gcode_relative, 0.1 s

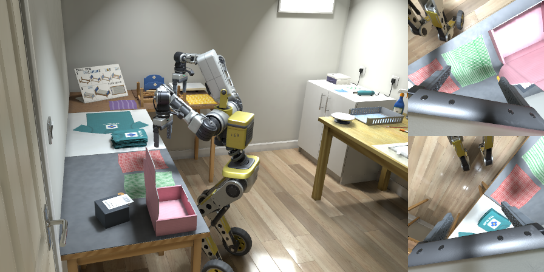R 337 -51 359, 0 0 -100, 0 100 0, 110. L 178 444 268, 0 0 -100, 0 100 0, 110. Base. Camera -606 1870 955, 35 -86 -38, -92 -39 4

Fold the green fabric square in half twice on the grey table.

T1 G91 G1 X0.9 Y0.2 Z0.1
M100 (base) -1.2 0.3 3.6
